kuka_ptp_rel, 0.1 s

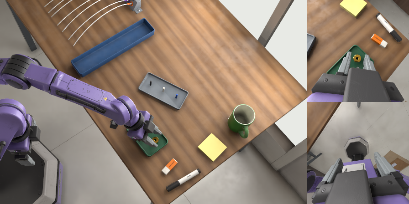R joints 156 25 73 85 95 140 -172, 350 -78 267, 0 0 -100, 0 -100 0, 94. L joints 131 -16 14 52 12 -51 15, 718 2 44, 53 -19 -83, -34 -94 0, 38. Torso joints 481. Camera 639 -387 1283, 6 39 -92, 100 -4 5

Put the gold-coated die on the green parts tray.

L: PTP_REL {A1 -0.09, A2 0.18, A3 0.32, A4 -3.07, A5 0.75, A6 -3.67, A7 1.13}
L: GRIP(70.2)
